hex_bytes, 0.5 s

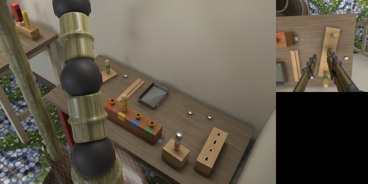R -260 890 1040, 1 100 -1, -82 1 58, 32. Camera 1871, 1 72 70, 100 -1 0

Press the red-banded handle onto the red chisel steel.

7A59E087A800800800C12
